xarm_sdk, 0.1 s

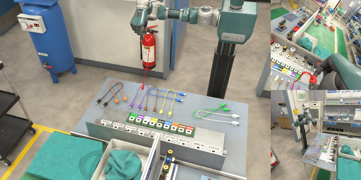R 433 -447 1285, 1 11 -99, 100 -9 0, 5, tips 15 32 124, 16 60 125, 7 45 63, -10 43 56, -22 42 51. Base. Camera 1562 -64 2003, -68 -27 -68, -33 94 -5
arm.set_servo_cartesian([433.3, -447.2, 1285.4, 179.9, -6.4, 84.9])
arm.set_gripper_position(47)
arm.move_thumb(15.3, 32.2, 124.3)
arm.move_index(15.6, 59.9, 125.0)
arm.move_middle(6.6, 44.9, 63.0)
arm.move_ring(-10.2, 42.7, 55.7)
arm.move_little(-22.0, 42.0, 51.1)
base.move(0.0, 0.0, 0.0)

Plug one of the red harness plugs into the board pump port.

arm.set_servo_cartesian([442.2, -464.4, 1221.5, 179.6, -1.7, 76.4])
arm.set_gripper_position(0)
arm.move_thumb(16.0, 44.9, 120.8)
arm.move_index(17.7, 47.6, 120.9)
arm.move_middle(6.5, 45.0, 63.1)
arm.move_ring(-10.5, 42.0, 55.9)
arm.move_little(-21.6, 42.0, 51.3)
base.move(-0.1, -0.1, 0.0)
